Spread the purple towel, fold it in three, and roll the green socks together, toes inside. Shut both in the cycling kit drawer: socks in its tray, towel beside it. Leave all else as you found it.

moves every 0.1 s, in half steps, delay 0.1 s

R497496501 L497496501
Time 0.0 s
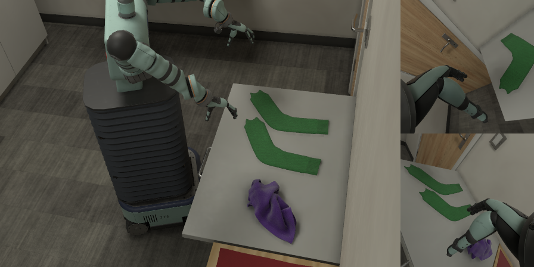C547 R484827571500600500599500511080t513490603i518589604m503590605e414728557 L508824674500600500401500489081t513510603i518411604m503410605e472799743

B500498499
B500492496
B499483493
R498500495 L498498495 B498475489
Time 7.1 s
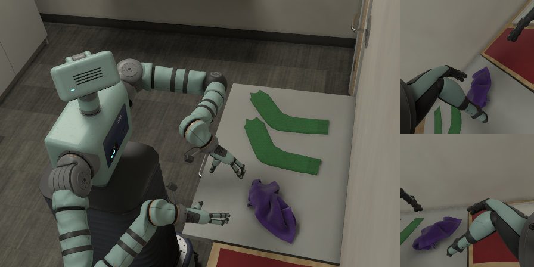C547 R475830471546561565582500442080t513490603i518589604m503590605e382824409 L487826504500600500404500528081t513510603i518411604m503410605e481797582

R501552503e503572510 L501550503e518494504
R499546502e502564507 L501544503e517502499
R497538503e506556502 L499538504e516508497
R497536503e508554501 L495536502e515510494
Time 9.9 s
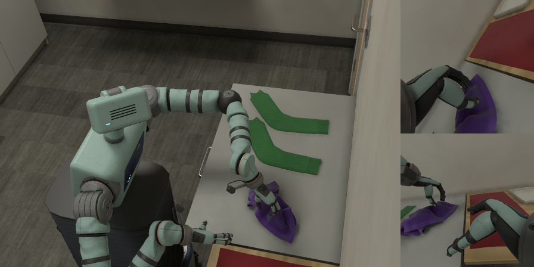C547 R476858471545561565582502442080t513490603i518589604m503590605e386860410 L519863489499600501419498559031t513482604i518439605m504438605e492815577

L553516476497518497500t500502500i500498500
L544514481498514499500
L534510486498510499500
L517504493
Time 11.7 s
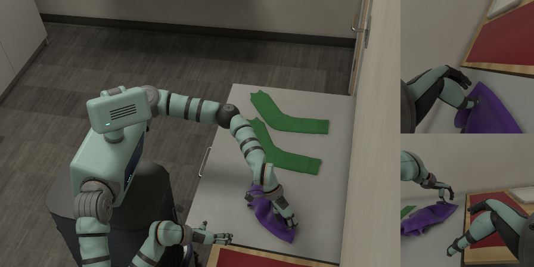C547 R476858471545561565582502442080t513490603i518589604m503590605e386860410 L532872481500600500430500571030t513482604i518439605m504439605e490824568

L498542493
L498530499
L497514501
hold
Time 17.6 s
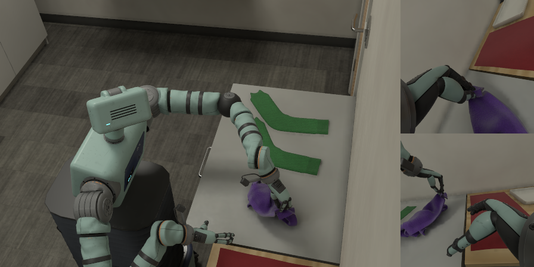C547 R477858471544561566582502443080t513490603i518589604m503589605e387860410 L530853488505600496429506570000t513468605i518459605m503460605e492816578

R509494503t500513500i500488500m500488500 L493402540492492491500e498452537
R509496503500498500500t500511500i500489500m500488500 L492408542492492491500
R510494501t500512500i500489500m500488500 L492426542492492491500
R510494501498498499500t500514500i500489500m500488500 L492450537494492494500
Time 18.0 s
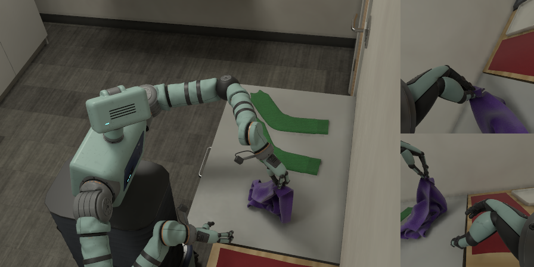C547 R480857471544561566583502444054t513506604i518572606m503573605e390860410 L529830497513599491425516564000t513468605i518459605m503460605e491803590

R508494503t500513500i500489500m500488500 L493460533494492494500
R508494503t500504500i500498500m500499500 L495462532494492494500
R508494503501498498500t501513497i500491498m500495499 L493464533494492492500
R508494503t500502500i500497500m500497500 L493464533494494492500
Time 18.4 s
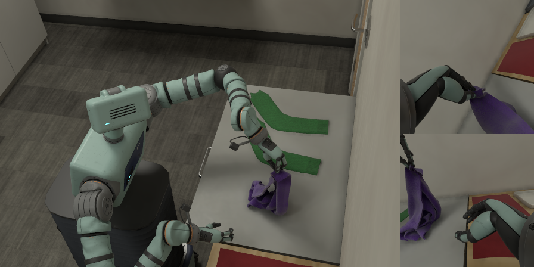C547 R482857471543561566583501444031t513518605i518562606m503562605e391860410 L528823503518597487423522559000t513468605i518459605m503460605e490800596

R508494501t500506499i500494499m500496499 L493462533496494494500
R508494501t501515495i500488497m500493498 L493464532496492494500
R508494503498498499500t500498500i500501500m500499500 L493464532494492494500
R508496503m500501501 L493464532494492492500
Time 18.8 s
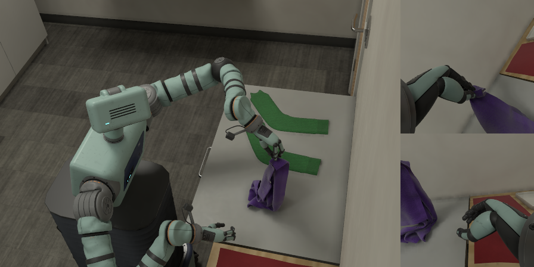C547 R484856471543560567584501445016t513527603i518554604m503557604e393859410 L527815510525596484421529554000t513468605i518459605m503460605e488797602

R508496503t499490503i500507502 L493464533494492492500
R508494503501500498500 L493464532494494494500
R508494503501498498500 L495468528496494494500
R506496502 L495476521498496495500
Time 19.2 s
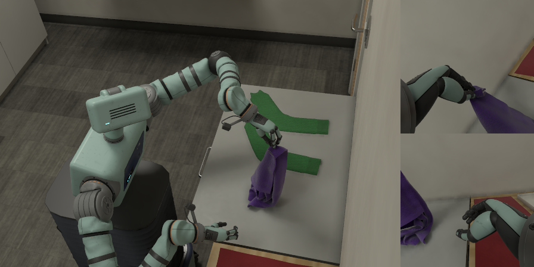C547 R486856471543561567584500446025t513521604i518559605m503558605e395859411 L526808517531593481420536548000t513468605i518459605m503460605e485794609

L496486511499498497500
hold
R498496499 L497496501
hold
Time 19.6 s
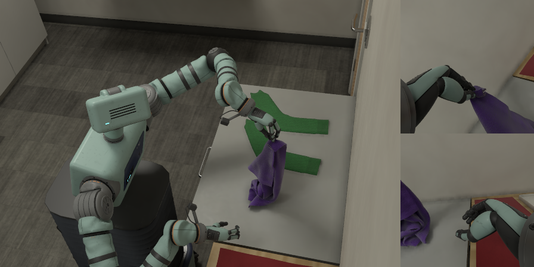C547 R487856471542560568585500447026t512520605i518559605m503558605e396859411 L526805520533592481420539546000t512468605i518459605m503460605e484793611

hold
hold
hold
R497496501 L497496501
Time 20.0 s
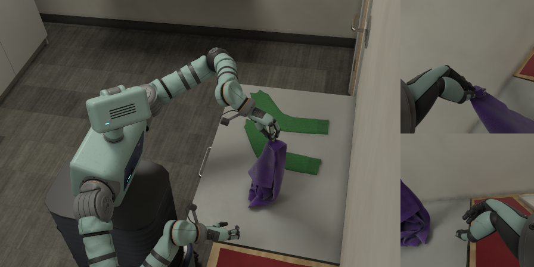C547 R487855471542560568585500447026t512520605i518559605m503558605e396859411 L526805520533592481420539546000t512468605i518459605m503460605e484793611

R497486501 L497486501
R497470503499500497500e500480506 L495468502499500497500e497484497
R497454503e494464513 L492452504e491470497
R495444502e494452513 L490442503e489462494
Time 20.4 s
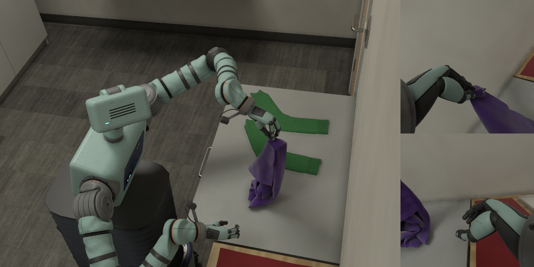C547 R487853471543560567585499447026t512520605i518559605m503558605e396857411 L526802520534592480420539546000t512468605i518459605m503459605e484791611

R495446502e497454509 L493446502e491464490
R498454499e497458509 L500454500e492466493
R500462500e494462511 L504464501e491470495
R502464501e494462511 L502464501e491470495
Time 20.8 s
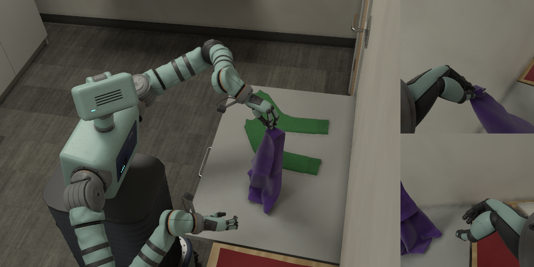C547 R486841472543560567585499447026t512520605i518559605m503558605e394847413 L525790520534592480421540546000t512468605i518459605m503459605e481782610

R499462502e494460511 L500462500e492470493
R497460501e494460511 L497462501e492470493
R497464501e494464513 L497466501e494474494
R500476500e491470514 L500476500e494480494
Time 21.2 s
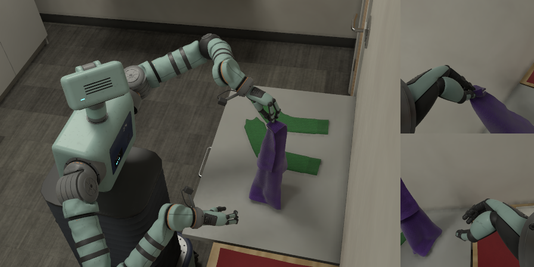C547 R487833472543560567585499447026t512520605i518559605m503558605e393838415 L525782520534592480420540546000t512468605i518459605m503459605e479775609

R500492500501500503500e494484511 L504492501499500502500e498494493
L502500501e502506494
hold
hold
